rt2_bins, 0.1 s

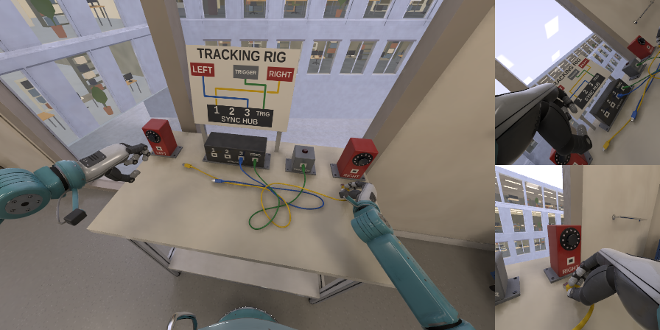R 517 -368 45, 71 15 -69, 42 -88 24, 5, tips 13 36 124, 22 51 122, 6 61 125. L 467 291 218, 52 -24 -82, -66 50 -56, 16, tips 17 -25 107, 17 -68 108, 6 -43 74. Base. Head 0 46. Camera 130 0 571, 70 0 -72, 0 -100 0

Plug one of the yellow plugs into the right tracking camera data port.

0 126 129 123 130 127 136 255 128 128 128 128 128 128 128 128 128 128 128 128 128 128 128 212 128 128 128 128 128 128 128 128 128 128 128 128 128 128
